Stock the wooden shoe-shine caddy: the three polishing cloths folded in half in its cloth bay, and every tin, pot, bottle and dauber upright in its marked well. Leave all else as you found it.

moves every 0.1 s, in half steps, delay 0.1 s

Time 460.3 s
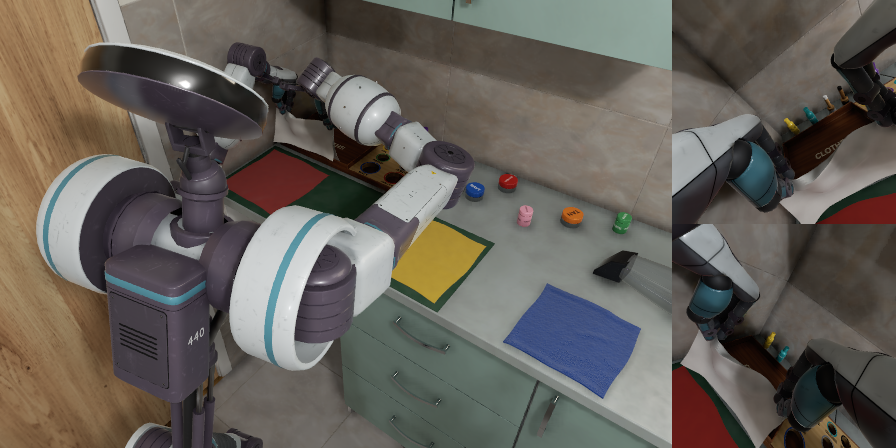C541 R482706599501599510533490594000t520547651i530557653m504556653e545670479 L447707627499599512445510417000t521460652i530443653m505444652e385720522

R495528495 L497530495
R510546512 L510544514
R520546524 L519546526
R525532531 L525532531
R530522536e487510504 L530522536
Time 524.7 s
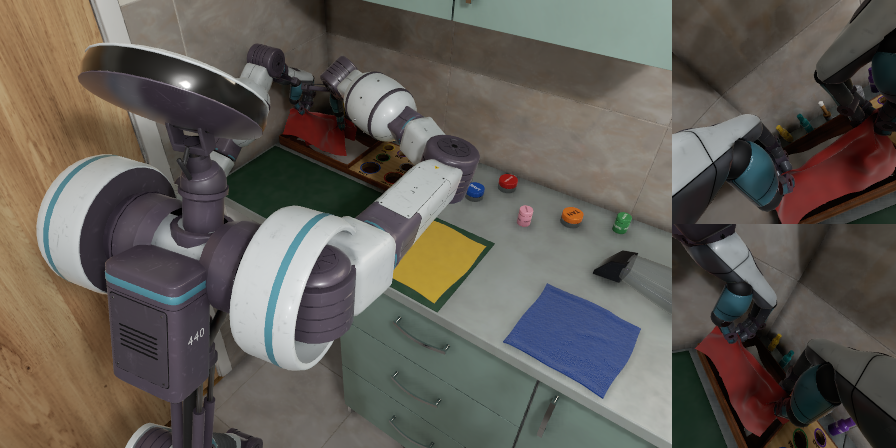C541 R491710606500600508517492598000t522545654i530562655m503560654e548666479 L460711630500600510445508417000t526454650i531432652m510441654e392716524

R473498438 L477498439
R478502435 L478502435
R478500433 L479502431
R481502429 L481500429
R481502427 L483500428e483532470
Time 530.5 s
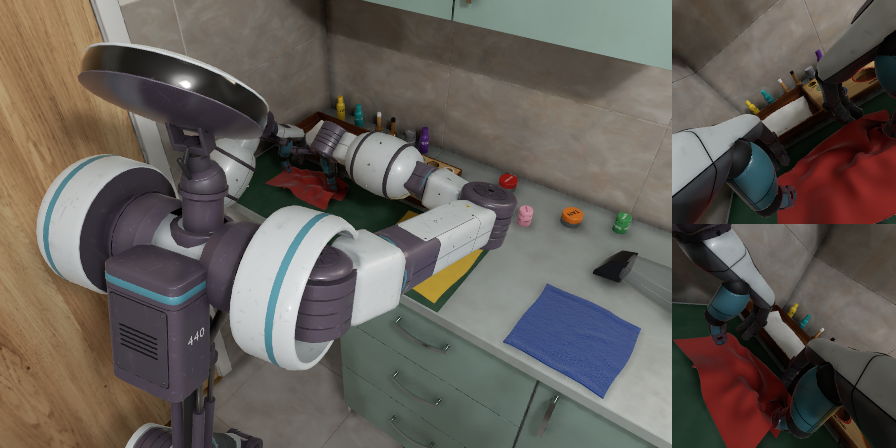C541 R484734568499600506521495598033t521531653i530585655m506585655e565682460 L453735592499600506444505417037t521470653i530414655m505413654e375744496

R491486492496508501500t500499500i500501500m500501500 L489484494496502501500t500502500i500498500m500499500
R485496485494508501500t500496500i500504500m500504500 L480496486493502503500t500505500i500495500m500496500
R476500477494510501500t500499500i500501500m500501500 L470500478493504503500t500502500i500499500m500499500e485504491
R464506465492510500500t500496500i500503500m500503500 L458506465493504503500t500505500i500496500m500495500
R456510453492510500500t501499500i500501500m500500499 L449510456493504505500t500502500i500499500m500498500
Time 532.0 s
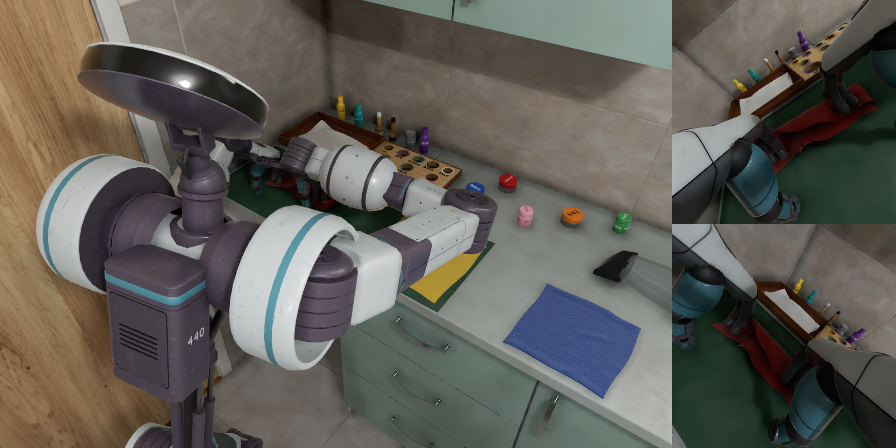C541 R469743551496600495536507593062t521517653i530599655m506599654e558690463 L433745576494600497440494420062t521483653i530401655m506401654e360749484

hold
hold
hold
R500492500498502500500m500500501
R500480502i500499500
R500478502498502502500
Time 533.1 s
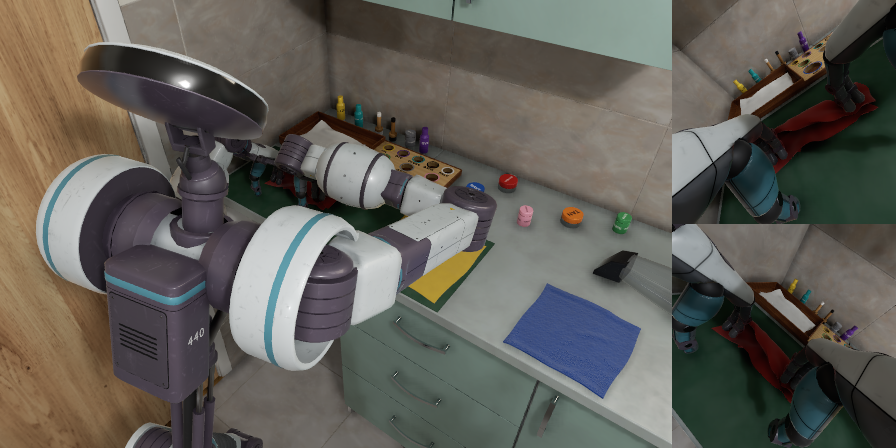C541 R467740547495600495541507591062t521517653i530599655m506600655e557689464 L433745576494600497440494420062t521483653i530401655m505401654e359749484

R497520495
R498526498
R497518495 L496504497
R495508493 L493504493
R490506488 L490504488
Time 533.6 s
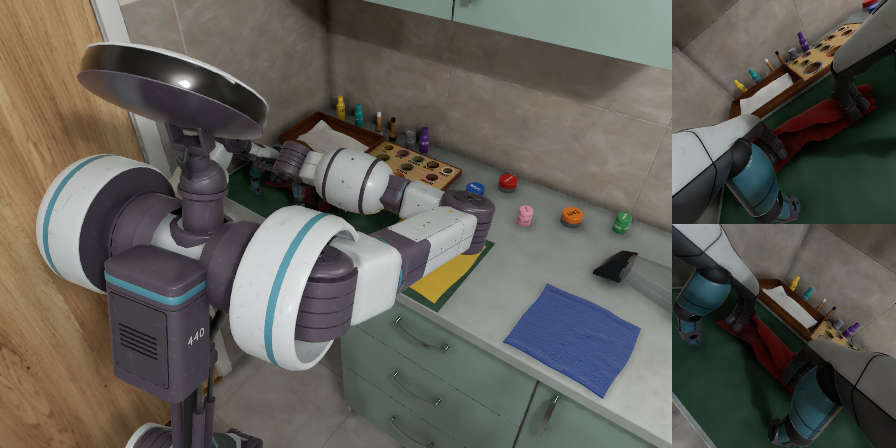C541 R466744546496600495541506591063t521517653i530599655m506601655e557691464 L433745575494600497440494420063t521483653i530399655m505401654e359749483

R487506485m500498500 L487504483
R485506483 L485504481
R485506483 L483504481i500504500
R487504483m500498500e494514499 L485504483
R487504483m500497500 L485504483i500504500
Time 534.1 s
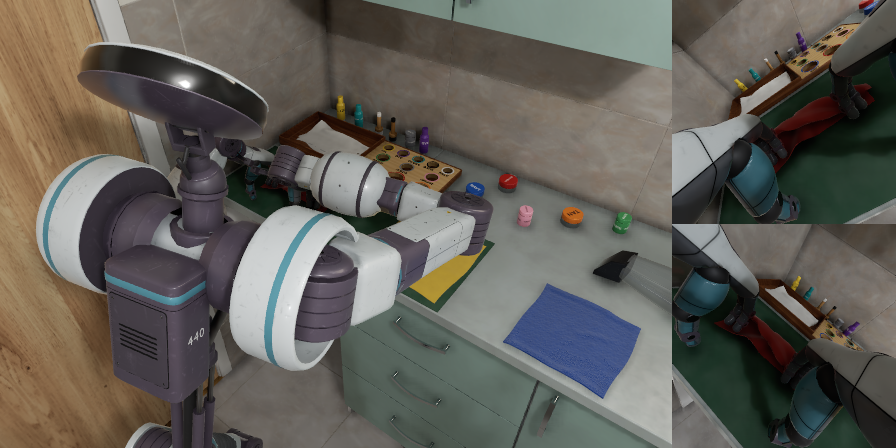C541 R463744542496600495541506591063t521517653i530599655m506601654e556692464 L429745571494600497440495420064t521483653i530399655m505401654e355750479

R487504483 L485504481i500505500
R485504483m501496500 L485504481
R485504483m501496500 L483504481i500505500
R485504483m501495500 L485504483
R487504485 L486504487i500505500
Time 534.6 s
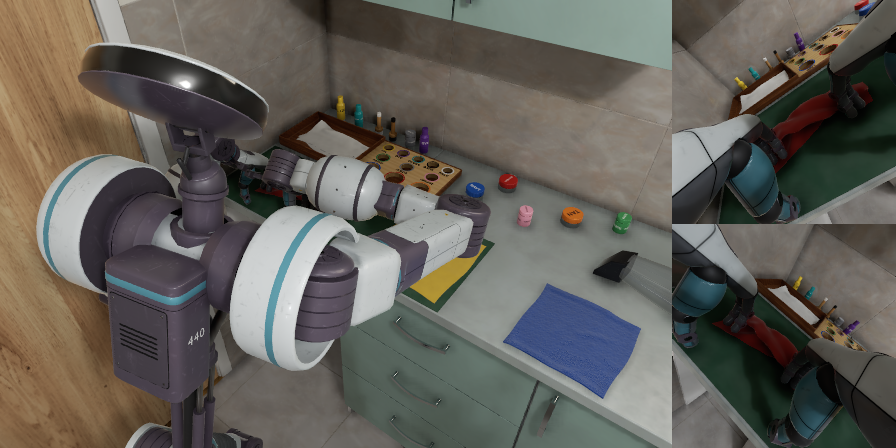C541 R460744538496600495541506591063t521517653i530599655m506601654e555693464 L426745566494600497440495420063t521483653i530400655m505401654e352751476

R490504488m500496500 L490504490
hold
R496504497
L498504498
L498504498498502502500
hold
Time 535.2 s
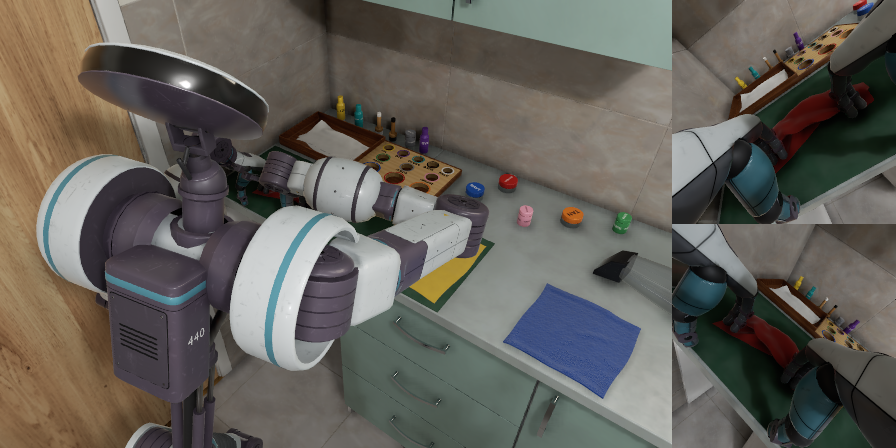C541 R458744537496600495541506591062t521517653i530599655m506599654e554694464 L424745565494600497440494420062t521483653i530401655m505401654e350751474

L500504500498500502500
R498502498 L500502500
R498488498 L498488498
R498470500500498500500 L498470498i501503499e509494518
R502454502500496500500m500501500 L500454502i500499500
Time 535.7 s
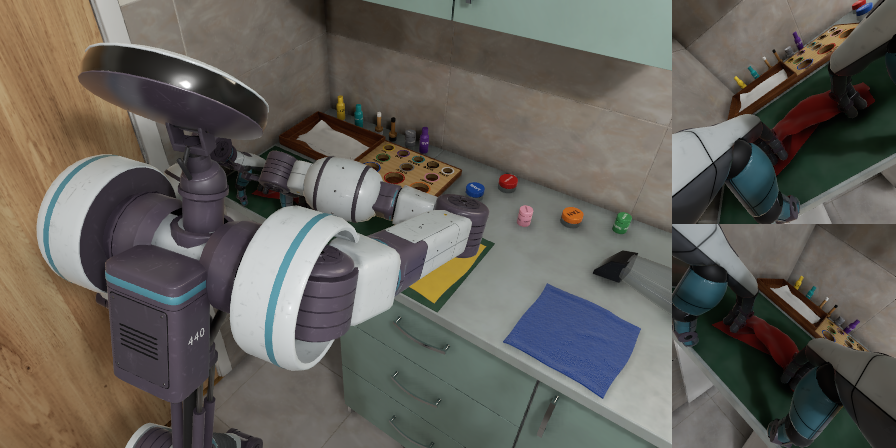C541 R458743536496600494541507591061t521517653i530599655m506597654e554694464 L424744565494600496440493421061t521483653i530404655m505401654e350751475

R503454505m500502500 L504454503i500497500
R507466507498496500500m500503500 L505466505i500496500
R508480510498494502500 L509482508i500498500
R519490518498494502500 L519490516498500502500
R528492526496496501500 L532494522495500503500
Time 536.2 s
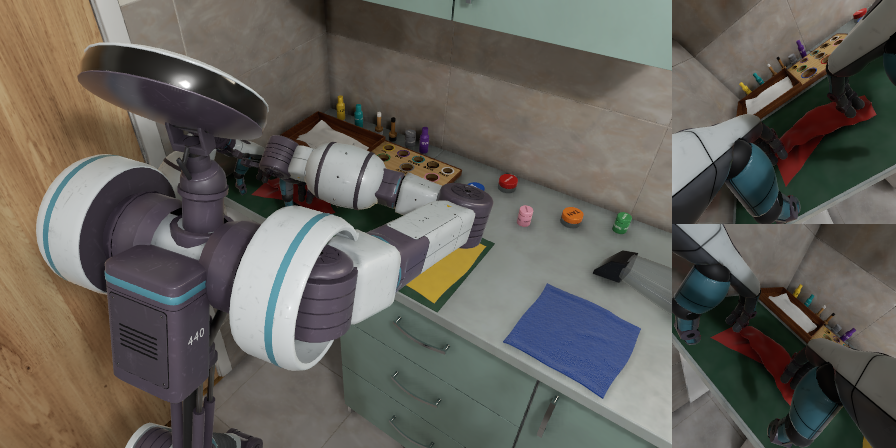C541 R459733538496600494537507593062t521517653i530599655m506599654e556688466 L425734566494600496440493421062t521483653i530401654m505401654e353748482

R538496534495496503500 L543496531495500505500
R543498539493496503500 L550498536495500503500
R540500536493498503500e512496490 L549498534495500503500
R531498528495498503500 L537498528495500503500
R517500516 L519500516
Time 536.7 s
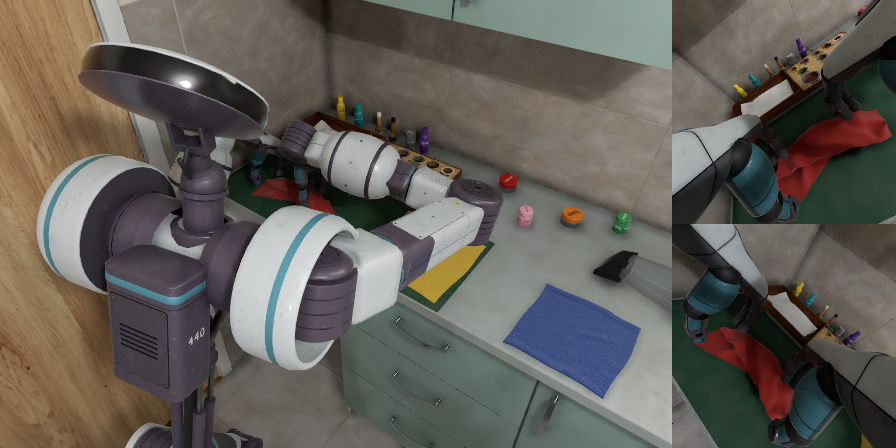C541 R469732547494599488533514593062t521517653i530599655m506599654e560684463 L437733574490599491440486421062t521483653i530401655m505401654e365743495

L506500503
hold
hold
R490512490509504496500t500502500i500498500m500498500 L493512505509500494500
R479522482518510493500t500505500i500497500 L488522508517500487500
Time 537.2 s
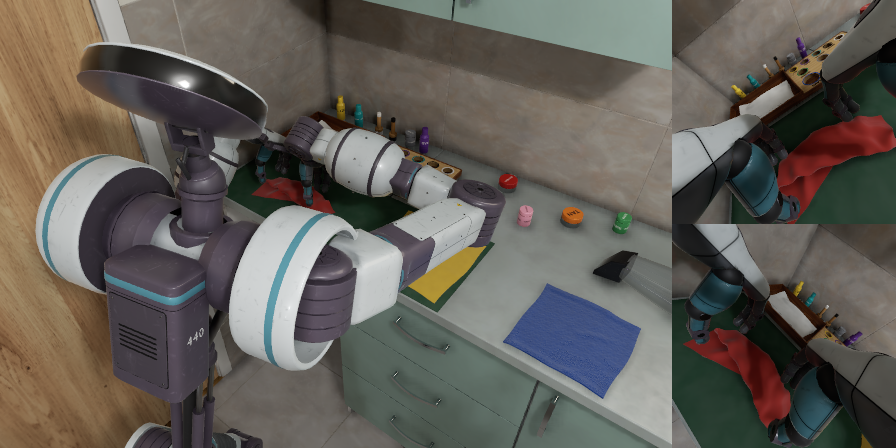C541 R471732548494599488533514593062t521517653i530599655m506599654e560684463 L439733575490599490440486421062t521483653i530401655m505401654e366743495

R472528476520512492500t501516498i500490499m500495499 L483526505519500483500
R474524477520512492500t500502500i500498500m500498500 L483522505519500485500
R483520484t500505500i500496500m500497500 L489522502514500490500
R495516495t500495501i500502501 L498518502
R502516502500500500500i500501500 L502514502
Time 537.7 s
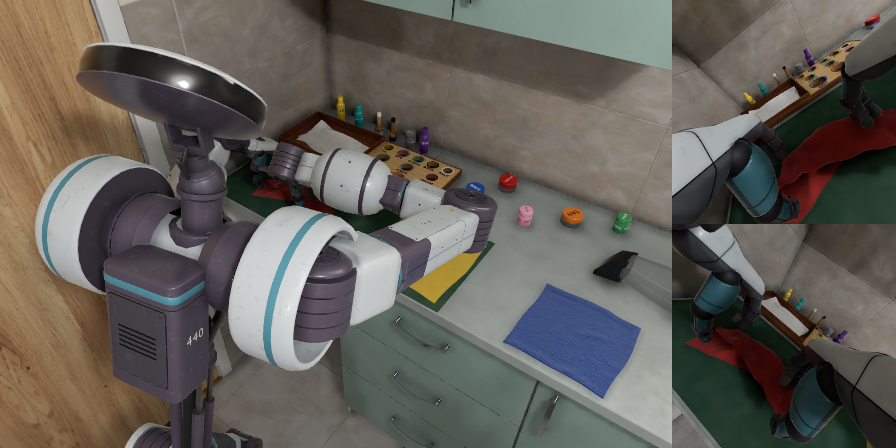C541 R465738544499600503541498591050t521524653i530593654m506596654e558690463 L436739577501600505439505421062t521483653i530401655m505401654e359750483

R502518500t500497500 L500516500
R500516500 L498516500e503508493
R498512500 L498512500e505506493
R498514500 L500512500
R500512500 L502512500
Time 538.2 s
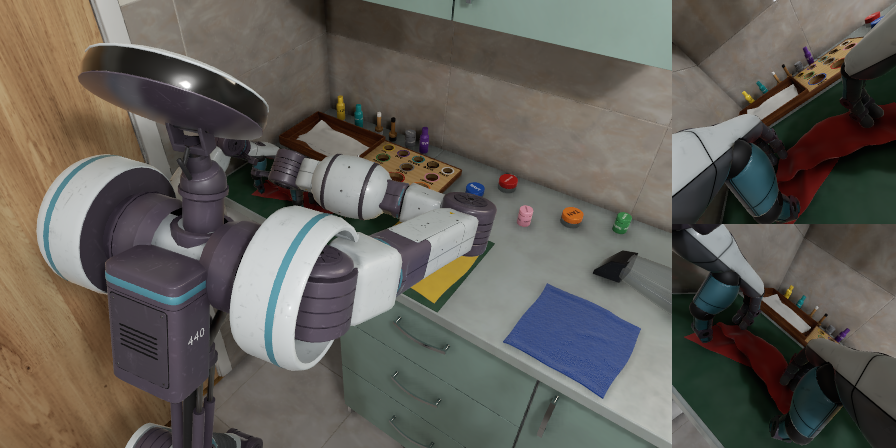C541 R465742544499600503541497591052t521522653i530594655m506594654e557691463 L436743577501600506439506421062t521483653i530401655m505401654e359751480

R500516500 L500516498
R502514500 L500512500
R500508500 L500508500
hold
L500504500t501500501
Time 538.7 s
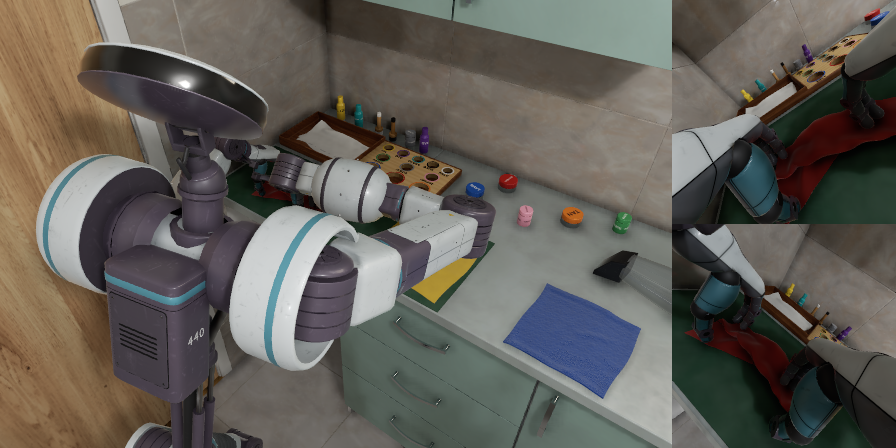C541 R465745544499600503541497591052t521522653i530594655m506594654e557692462 L436745577501600506440506421062t521483653i530401655m505401654e359752479

hold
Rt500502500i500498500m500499500
Rt500505500i500495500m500496500
hold
Rt500505500i500495500m500496500
Rt500505500i500495500m500496500
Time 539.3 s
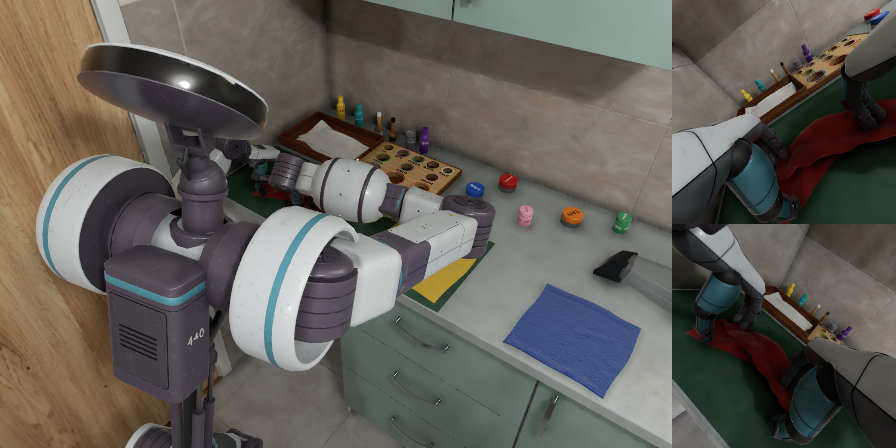C541 R465745544499600503541498591047t521523653i530590655m506592654e557692462 L436745577501600506439505421062t521483653i530401655m505401654e359752479

Rt500505500i500495500m500496500
Rt500506500i500495500m500496500
Rt500507499i500495500m500496500 Lt502502500
Rt500507499i500495500m500496500
Rt500507499i500495500m500496500
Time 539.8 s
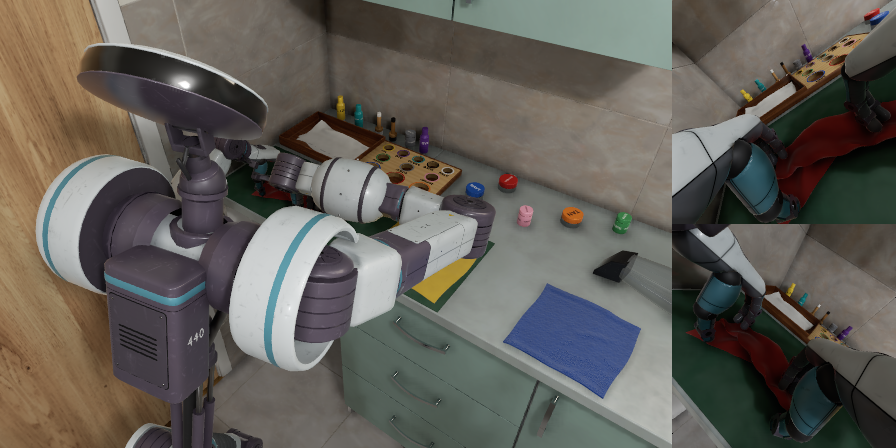C541 R465745544499600503541498591037t521526654i530582655m506585654e557693462 L436745577501600506439505421062t521483653i530401655m505401654e359752479

Rt500506500i500495500m500496500
Ri500495500m500496500
Rt500506500i500495500m500496500
Rt500508500i500494500m500496501
Rt500509499i500494499m500496500
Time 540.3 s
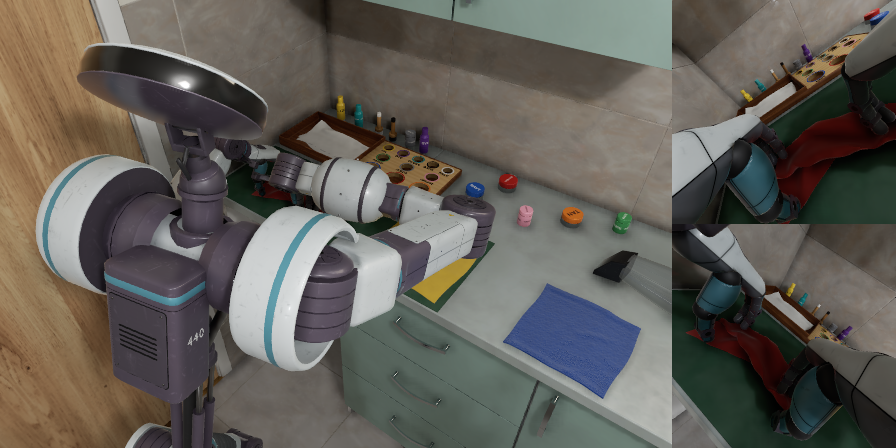C541 R465744543499600503541498591028t521529654i530575655m506579654e557692462 L436745577501600506439505421062t521483653i530401655m505401654e358752479

Rt500509499i500494500m500495500
Rt500509499i500494500m500495500
Rt500508499m500495500 Lt502502500
Ri500494500m500495500
Rt500507500i500494500m500495500
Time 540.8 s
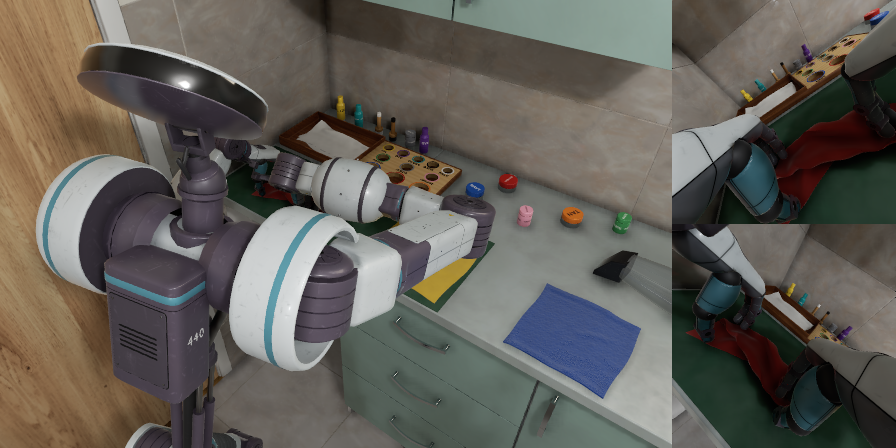C541 R465745544499600503541498591013t521537654i530567655m506573655e557692462 L436745577501600506439505421062t521483653i530401655m505401654e359752479

Rt500506500i500493499m500495500
Rt500505500m500494500
Rt500507499m500494499
Rt500507500m500494500
Rt500507500m500494500
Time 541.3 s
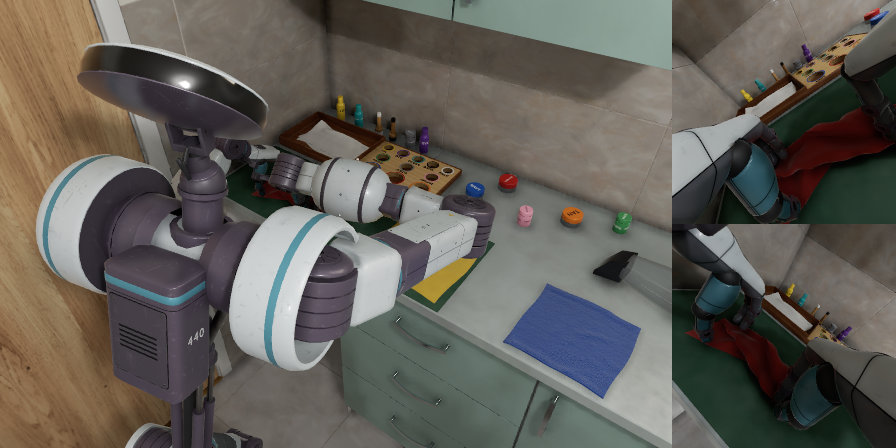C541 R465745544499600503541497591000t521544654i530561654m506566655e557692462 L436745577501600506439505421062t521483653i530401655m505401654e359752479

Rt500508500
Rt500507499m500499499
Rt502518494i499490496m500493496
Rt504532487i499482492m501488494
Rt505541480i498475488m501484492
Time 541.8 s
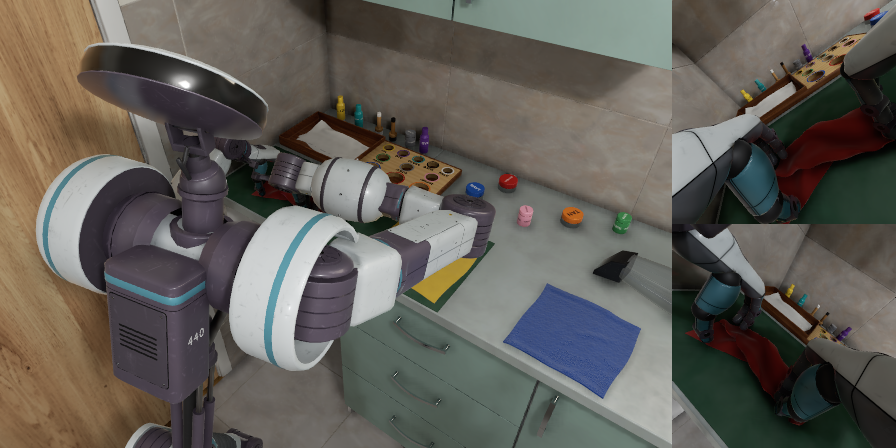C541 R465744544499600503541497591000t521547655i530561654m506565656e557692462 L436745577501600506439505421062t521483653i530401655m505401654e358752479

hold
hold
hold
hold
hold
hold
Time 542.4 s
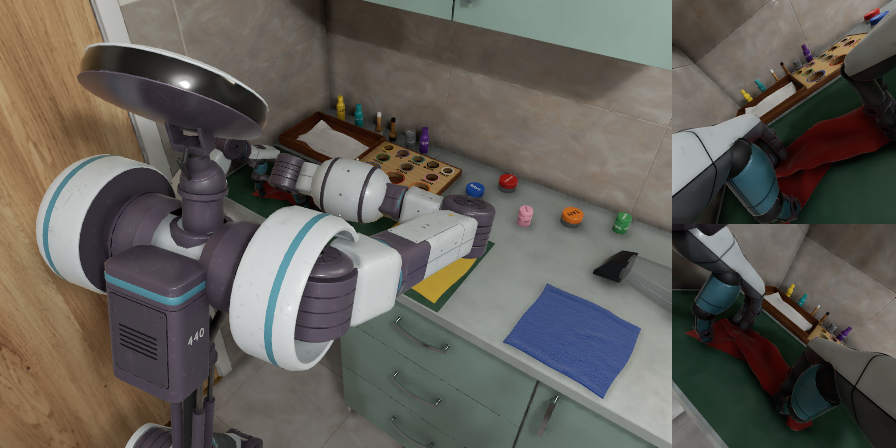C541 R465744544499600503541497591000t519550654i530558653m503562654e557692462 L436745577501600506439505421062t521483653i530401655m505401654e358752479

R502500500
R502492500
R502484500
R504476501
R504474503
R504474503
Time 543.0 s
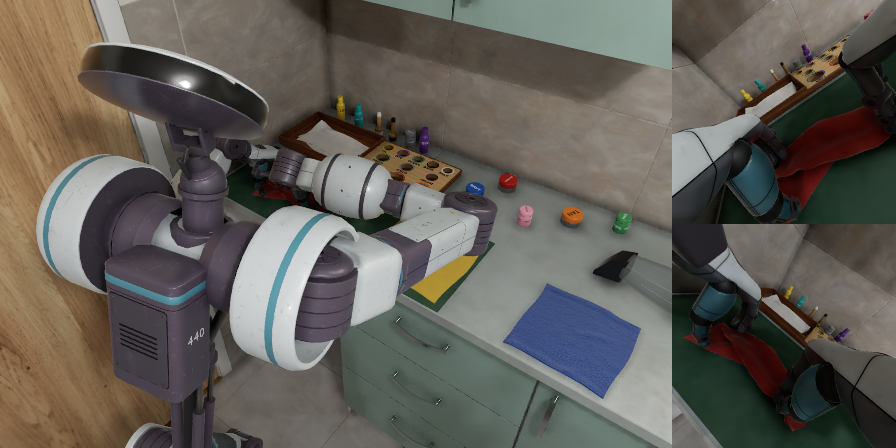C541 R466741544499600503541497591000t519550653i530558653m503561654e558691463 L436745578501600506439505421063t521484653i530401655m505401654e359752479

R504476503
R507478505 Lt501501501
R509480508
R510480512e504494501
R511480514
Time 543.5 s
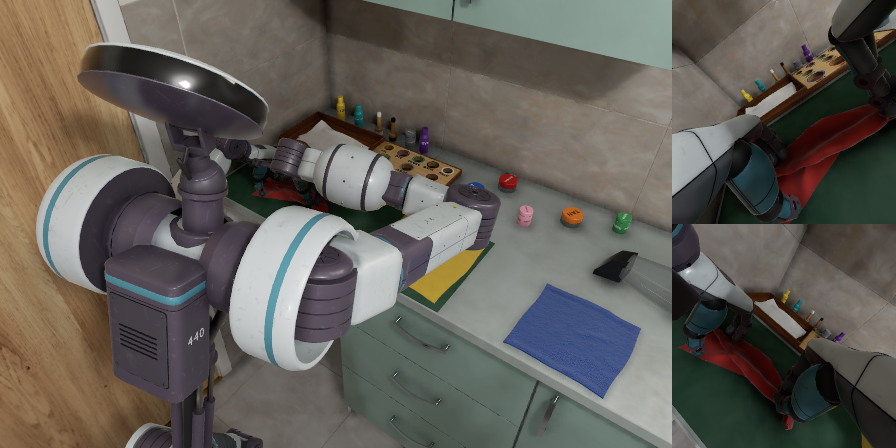C541 R468734546499600503541497591000t519550653i530558654m503561654e559687463 L436745578501600506439505421062t521483654i530401655m505401654e359752479

R513482515500498500500
R515484517
R517486518 Lt501502500
R513488515500498500500
R510490512
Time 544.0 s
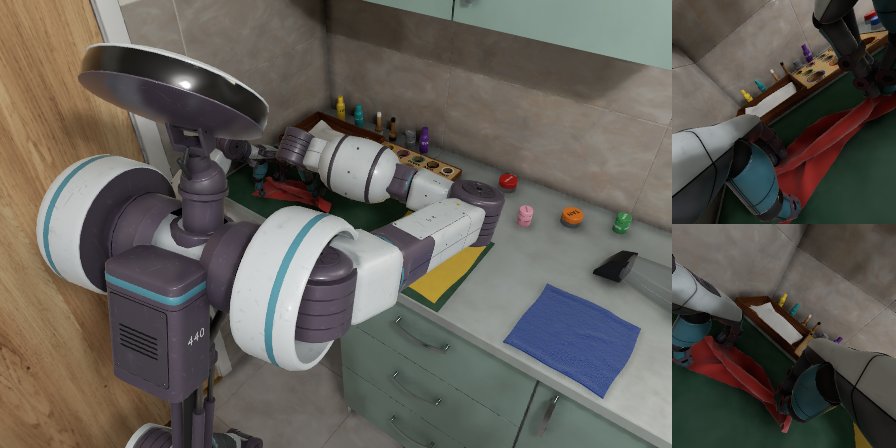C541 R472729550499600503540497592000t519550653i530558654m503561654e561684463 L436745578501600506439505421062t521483654i530401655m505401654e359752479

R505496507 Lt501502499
hold
hold
hold
hold
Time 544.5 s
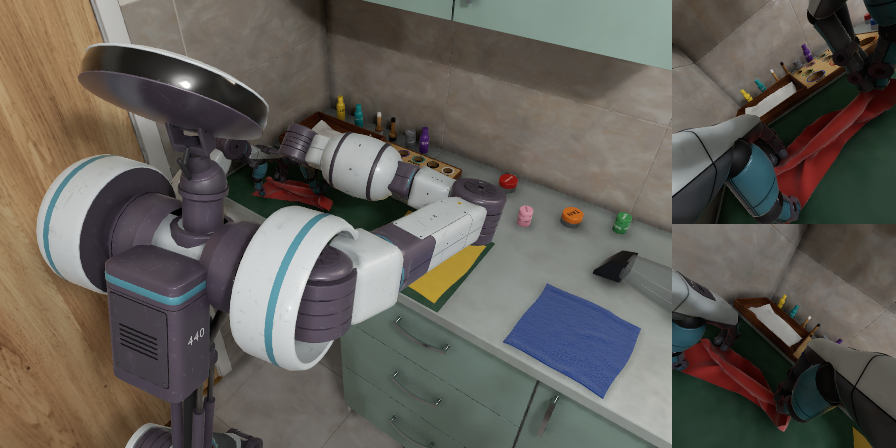C541 R472729551499600503540497592000t519550653i530559654m503561654e561683463 L436745578501600506439505421063t521484653i530401655m505401654e359752479

hold
Lt501501501
hold
hold
hold
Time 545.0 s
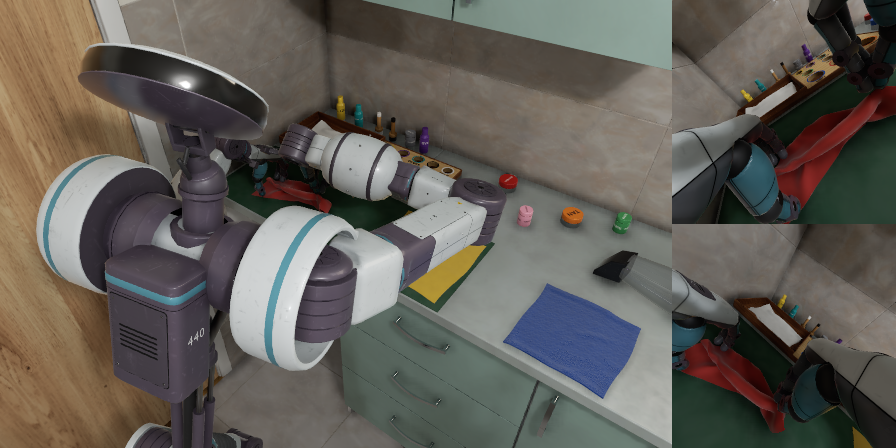C541 R472729551499600503540497592000t519552653i530559654m505557652e561683463 L436745578501600506439505421062t521483653i530401655m505401654e359752479

hold
hold
Rt503500500i500505500m501508502
hold
Ri499503500
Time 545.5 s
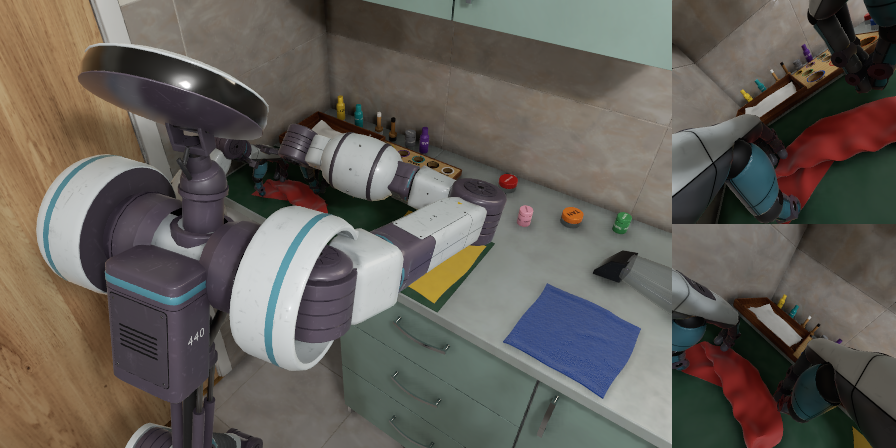C541 R472729551499600503540497592000t520551653i530564654m505562653e561683463 L436745577501600506439505421062t521483653i530401655m505401654e359752479

Rt504526490i498484493m501494497
Rt505531486i498480491m501491495 L500504500
R496502497t504521491i500487494m501495497 L500498500500502500500
R493504495500498500500t503506497i500496498m500500499 L500490500
R491506492500496500500t501490501i496509501m500507501 L500486500498500500500t501500500
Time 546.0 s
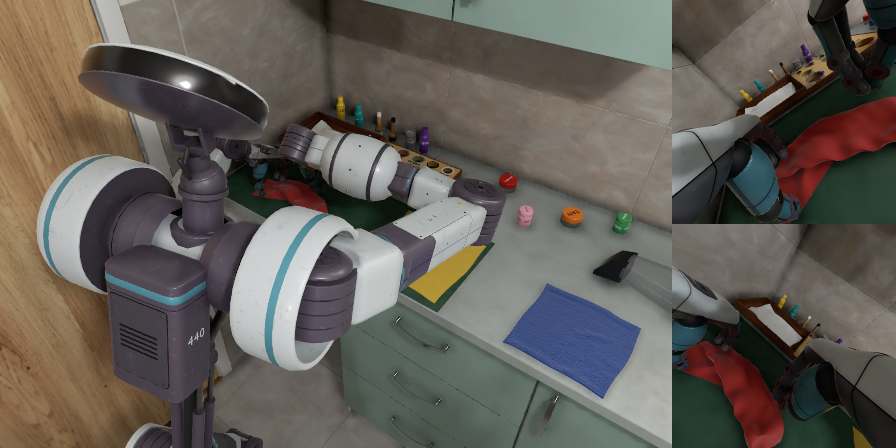C541 R472729550499600503540497592000t519556651i533561653m506564654e561683463 L436745577501600506439505421063t522484654i530401655m505401654e358751480

R491506492500496500500t501492501i499506501m500504501 L500484500498500502500t500499500
R493508493t501490501i500509501m500507501 L500484500t499499500
R493508493500498500500t501494501i500505501m500503501 L500486498498502502500
R491508492500496500500t501493500i500506500m500506500 L500488498
R491506494500496500500t501497501i499503500m500503500 L500490500498502502500
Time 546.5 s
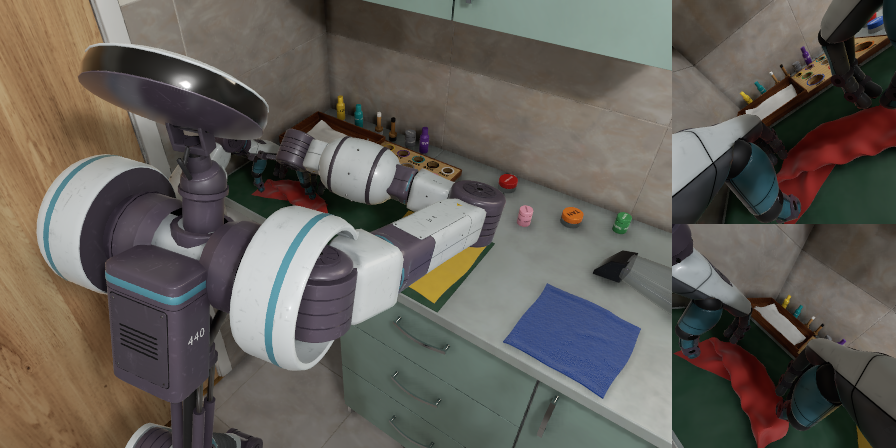C541 R470731548499600503537497593007t520545652i531572655m506571655e561684463 L436741577500600504438503422062t521483654i530401655m505401654e359750483

R493506495500496500500t501495501i500505500m500505500 L500492500498502502500
R493506493500496500500t500498500i500502500m500503500 L500494500498502502500
R493508493500496500500t501496500i499504500m500505500 L500496500498502502500
R493508495500496500500t500499500i499501500m500501500 L500498498497502504500
R493508495500496500500t500496500i499504500m500504500 L500500498495504503500
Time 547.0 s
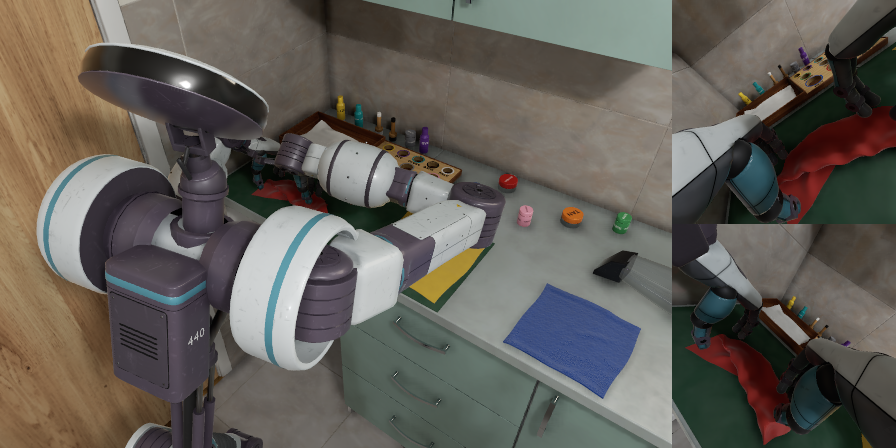C541 R468733546499600503533497594018t521539653i530577655m506577655e561685463 L436739577498600502437500423062t521483654i530401655m505401654e359748485

R493508495500496500500t500498500i500502500m500501500 L500500498
R495508495500496500500t500495500i500505500m500505500 L502500498498504502500
R495508495500496500500t500499500i500501500m500501500 L503500496497504504500
R495508495500496500500t500496500i500504500m500504500 L501500496495504505500
R495510495500496500500t500499500i500501500m500501500 L500500498495504503500
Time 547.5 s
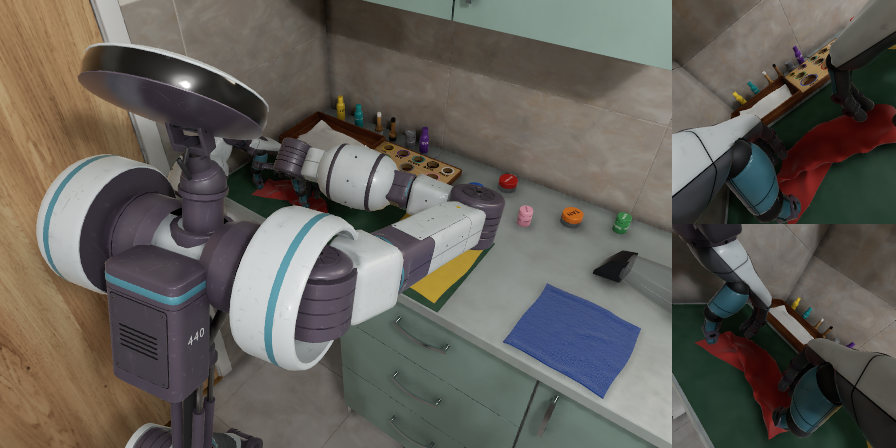C541 R466735545499600503529497596026t521535653i530581655m506581655e561686462 L436739576495600498434495425062t521483654i530401655m505401654e359747488

R494510497500496500500t500495500i500505500m500505500 L502500498495504503500
R494510497500496500500t500499500i500501500m500501500 L503500496495504503500
R494510497500496500500t501496500i500504500m500504500 L503500496495504503500
R495510495500496502500t501494500i500506500m500506500 L503500496495504503500
R496512497t500490500i500509500m500510500 L501504496497504504500
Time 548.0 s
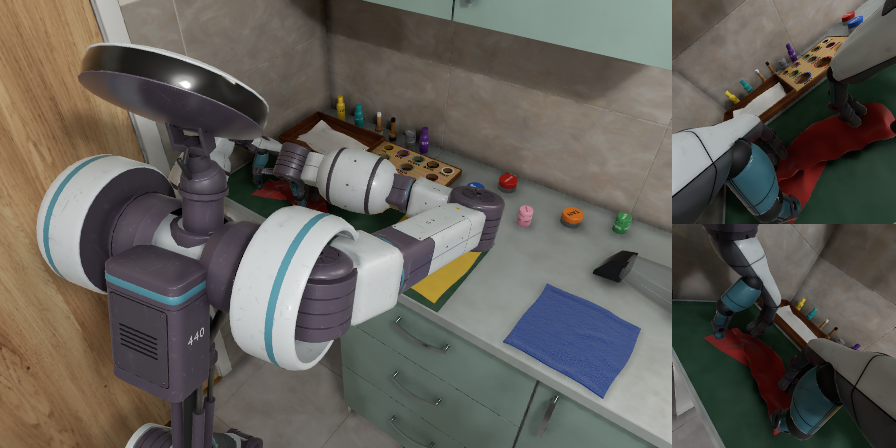C541 R465737544499600503526497597034t521531653i530585655m506585655e561687462 L437739575492600495431491428062t521483654i530401655m505401654e360745490

R500512500t500490500i500509500m500510500 L500510498
R500514500 L500512500
R500514500 L500512500
R500514500 L500512500
R500514500 L500512500
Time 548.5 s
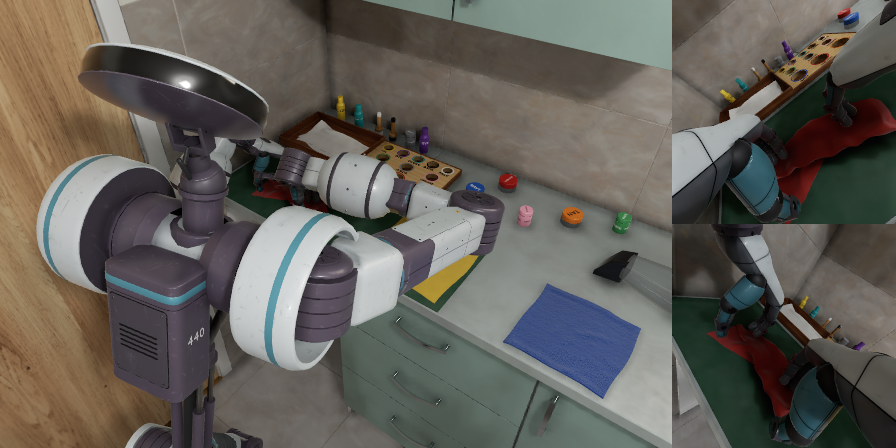C541 R464741544499600503525497597056t521520653i530596655m505597655e561689461 L437742575491599494430489429062t521483654i530401655m505401654e359746490

R500514500 L500510500
R500514500 L500512500
R500514500 L500512500
R500514500 L500512500
R500510500
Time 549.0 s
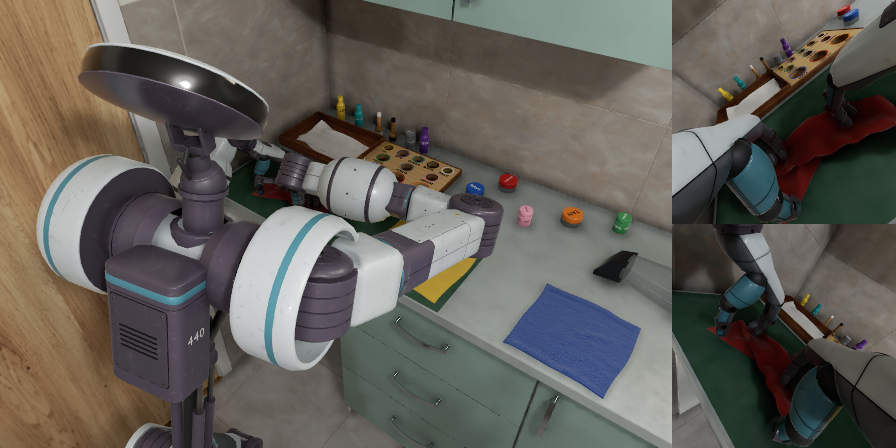C541 R464744544499600503525497597056t521520653i530596655m506596654e561690460 L437744575491599494430490429062t521483654i530401655m505401654e359746489

hold
hold
R500506500498500500500t500502500i500498500m500499500
Rt500506500i500495500m500495500
Ri500495500 Li500499500
Rt500505500i500495500
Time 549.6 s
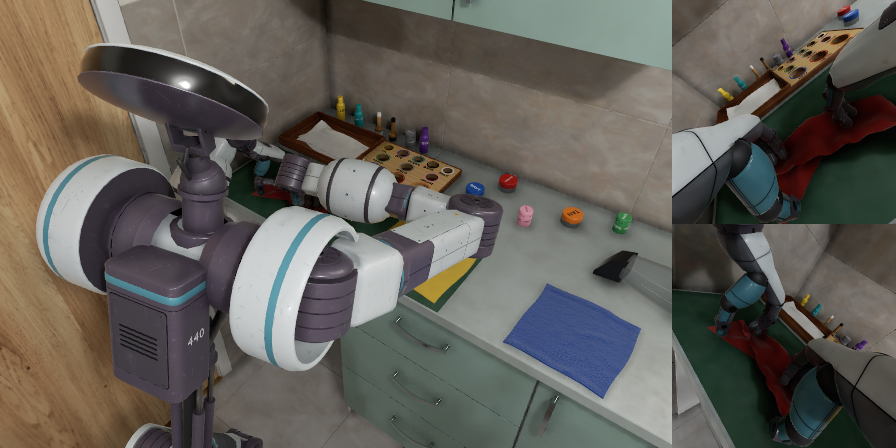C541 R464745544499600503525497597052t521521653i530593655m506594654e560690460 L437744575491599495430490429062t521483654i530401654m505401654e359747488

Rt500505500i500495500m500496500
Ri500495500m500496500
Rt500505500i500495500m500496500
Rt500506500i500495500m500496501
Ri500494500m500496501
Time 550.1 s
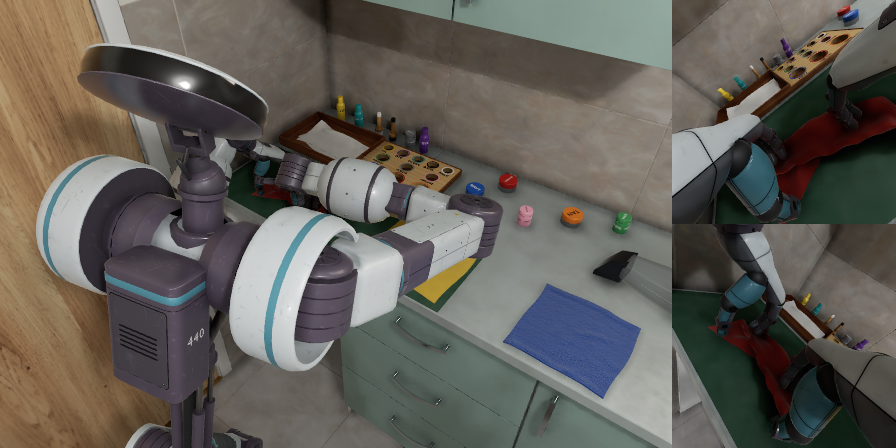C541 R464745544499600503525498597045t521522653i530586655m506588654e560690460 L437744575491599495430490429063t521483654i530401654m505401654e359747488

Rt500507500i500494500m500495500 Li500500501
Rt500507500i500494500m500494500
Rt500507500i500494500m500494500
Rt500508499i500494500m500495500
Rt500509499i500494500m500494500 Li500499500
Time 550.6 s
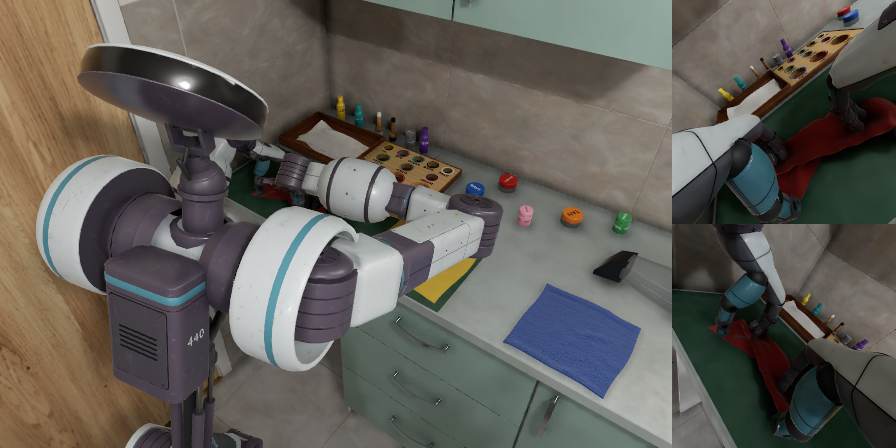C541 R464744544499600503525498597034t521525654i530578655m506582655e560690460 L437744575491599495430490429062t521483654i530401655m505401654e359747488

Rt500510499i500494500m500494500
Ri500493500m500494500
Rt500507500i500493500m500494500
Rt500507500i500493500m500494500
Rt500507500i500492499m500494500
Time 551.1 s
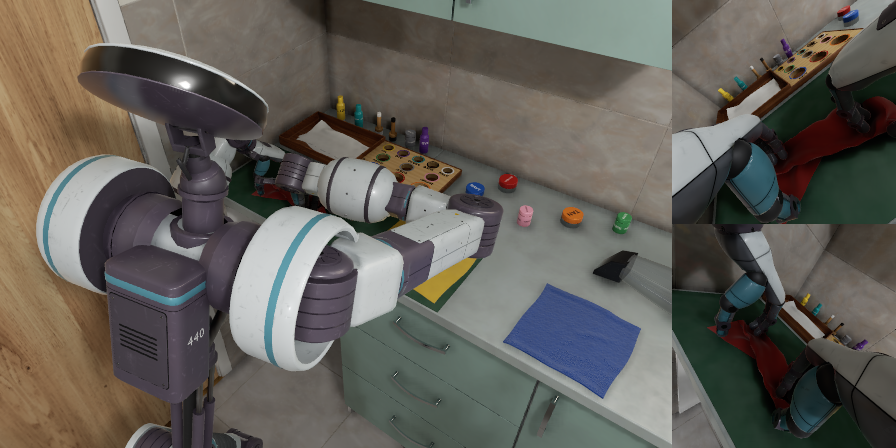C541 R464744544499600503525497597017t521533654i530568656m506573655e560690460 L437744575491599495430490429062t521483654i530401655m505401654e359747488

Rt500509499m500494499 Li500499499
Rt500510499m500494499
Rt500509499i500497499m500494499
Rt501510499m500495500
Rt501509499m500495500
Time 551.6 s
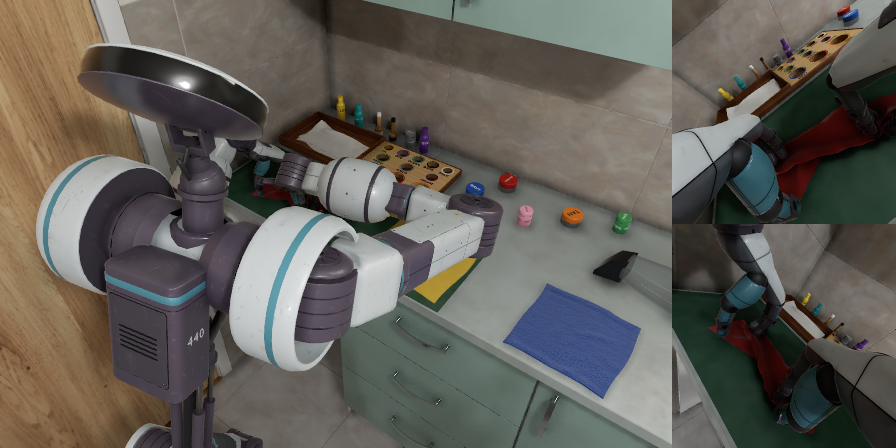C541 R464744544499600503525498597005t521539654i530562655m506566654e560690460 L437744575491599495430490429063t521483654i530401654m505401654e359747488

Rt501510499m500496500
Rt500509499 Li500499501
Rt501511497i500495498m500497499
Rt503525491i499485494m501492496
Rt505538484i498477489m502487493
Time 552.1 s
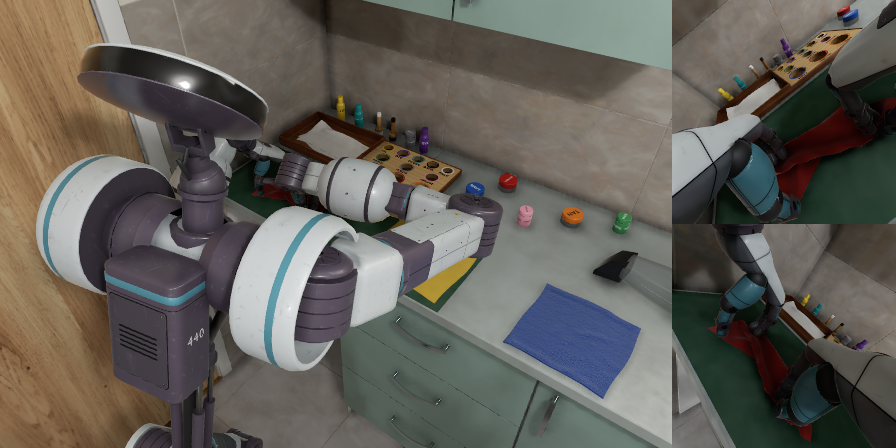C541 R464744544499600503525497597000t521544655i530562655m505563655e560690461 L437744575491599495430490429063t521483654i530401655m505401654e359747488

Rt505541481i498474487m502486492
hold
hold
Rm496487493
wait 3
R499500504
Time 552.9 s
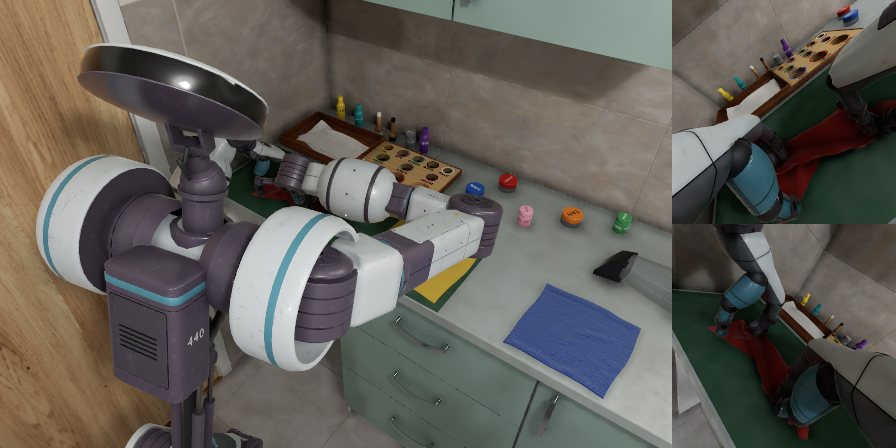C541 R464744544499600503525497597000t522545654i530561654m511562655e560690460 L437744575491599495430490429062t521483654i530401655m505401654e359747488

R499494506
R500486510e498498502
R499478514 L500504502
R501476516
R503476519 L502504502
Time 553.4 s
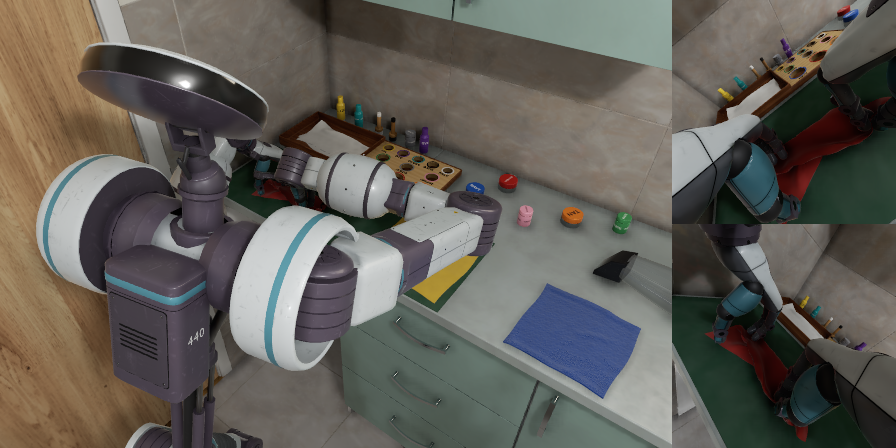C541 R464740547499600503525497597000t522545654i530561654m511562655e559689462 L437744575491599495430490429062t521483654i530401655m505401654e359746488

R506478522
R510480524 L503504505
R514484525 L505504507
R515488527 L506504509i501497500
R519490530 L508504512
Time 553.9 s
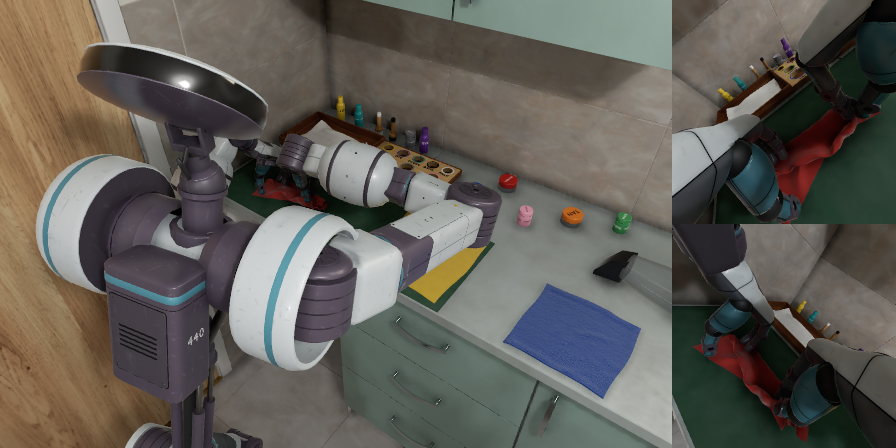C541 R467735553499600503525497597000t522545654i530561654m511562655e559685464 L438744576491599495430490429062t521483654i530402655m505401654e360746489

R521490530 L510504514
R522492533 L509504516i500496500
R523494531 L511504518i500495500
R525498531 L513504519
R523500529 L513504517i499495500
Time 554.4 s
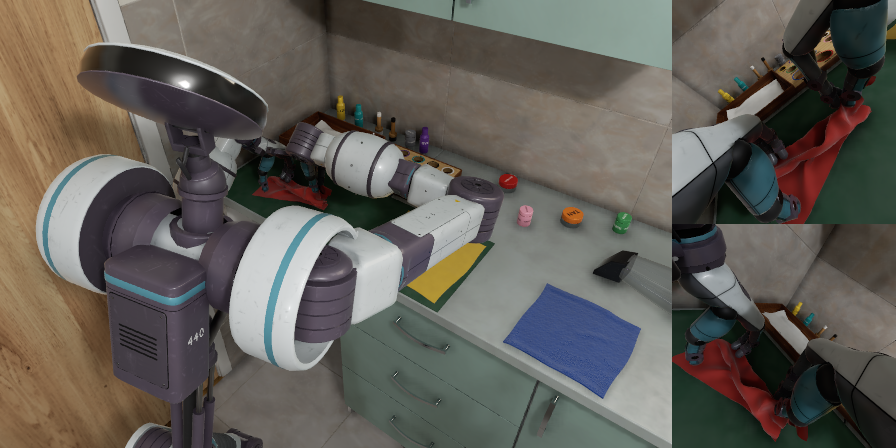C541 R472733560499600503525497597000t522545654i530561654m511562655e560682464 L440744580491599495430490429062t521483654i530402654m505401654e362745492

R523504527 L515504517
R526506525 L517504519
R525508527 L516504521
R525510527 L516504523e524498513
R526512525 L518504524e524496513
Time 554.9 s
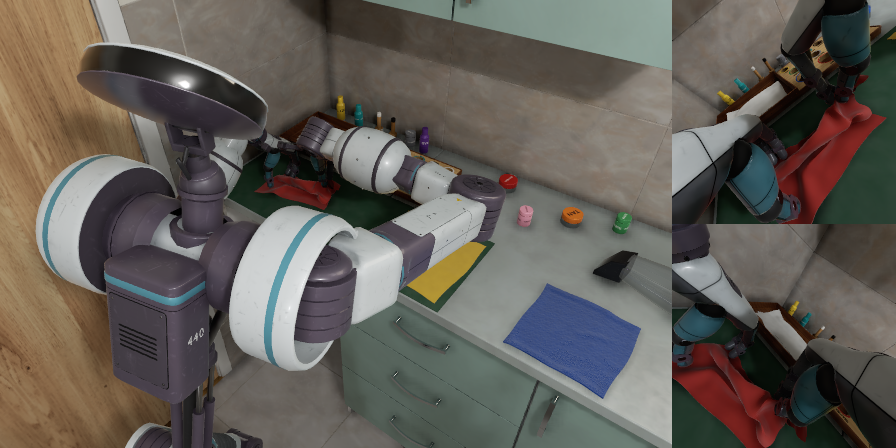C541 R479734568499600503525498597000t522545654i530561654m511562655e561681464 L444744584491599494430490429062t521483654i530401654m505401654e366743495

R528512524 L518504524i500495501
R526510523 L518504524
R524514523 L518504522
R524516521 L516504521
R523516519 L516504521i501493500
